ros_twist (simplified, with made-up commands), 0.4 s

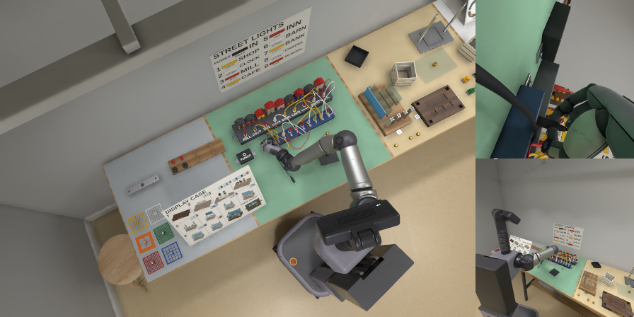R 604 -146 43, 72 -49 -50, 66 70 26, 0, tips 10 29 90, 16 46 92, 5 38 53, -8 36 47. Base. Camera 193 222 1687, 26 -11 -96, -66 -74 -9

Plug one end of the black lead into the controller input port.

twist: {linear: {x: 0.002, y: 0.000, z: 0.001}, angular: {x: 0.00, y: 0.00, z: 0.00}}
gripper: {position: 0.000}
thumb: {thumb_x: 0.002, thumb_y: 0.004, thumb_z: -0.002}
index: {index_x: -0.001, index_y: -0.002, index_z: -0.003}
middle: {middle_x: 0.000, middle_y: 0.000, middle_z: 0.000}
ring: {ring_x: 0.000, ring_y: 0.000, ring_z: 0.000}
cmd_vel: {linear: {x: 0.000, y: 0.000}, angular: {z: 0.000}}
